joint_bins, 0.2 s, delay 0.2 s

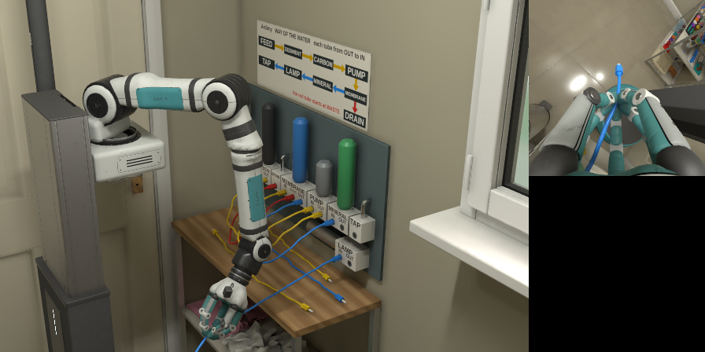R joints 57 76 99 -63 43 -79, 136 -390 861, -64 -13 -76, 4 98 -20, 5, tips 0 -10 145, 10 -3 145, 4 9 144, -8 9 145, -12 -3 145. Torso joints 935. Base. Camera -578 -1834 1956, 48 79 -38, 85 -52 -1

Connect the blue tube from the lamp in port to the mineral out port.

137 125 132 119 123 128 0 128 128 128 128 128 128 128 128 128 128 128 128 128 128 128 128 128 128 128
